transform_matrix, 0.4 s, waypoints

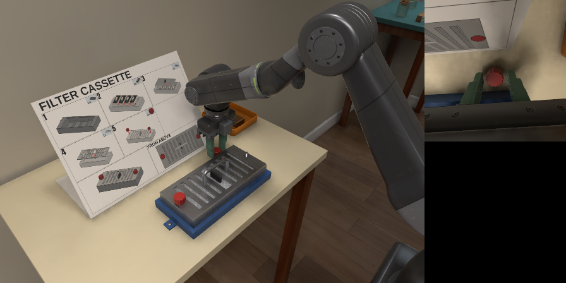R 676 -29 872, -1 0 -100, -3 -100 0, 38. Base. Camera 155 560 1496, 54 -59 -60, -74 -67 0
matrix: 1.000 -0.030 -0.007 0.676 -0.030 -1.000 0.003 -0.029 -0.007 -0.003 -1.000 0.872; gripper: 0.038
base: 0.000 0.000 0.000

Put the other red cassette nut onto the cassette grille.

matrix: 1.000 -0.030 -0.007 0.676 -0.030 -1.000 0.003 -0.029 -0.008 -0.003 -1.000 0.866; gripper: 0.015
